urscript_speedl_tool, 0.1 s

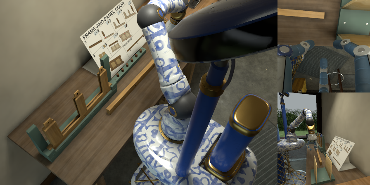R 170 1040 1048, -8 100 6, 88 4 47, 44, tips 0 -30 147, 26 15 147, -26 15 147. Base. Camera 1242, 0 82 57, 100 0 0

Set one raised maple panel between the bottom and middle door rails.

speedl(in_tool([0.002, -0.001, -0.004, -0.02, 0.03, -0.03]), a=5)
rq_move(175)
set_thumb([0.000, 0.000, 0.000])
set_index([0.000, 0.000, 0.000])
set_middle([0.000, 0.000, 0.000])
set_base([0.013, -0.224, 0.01])
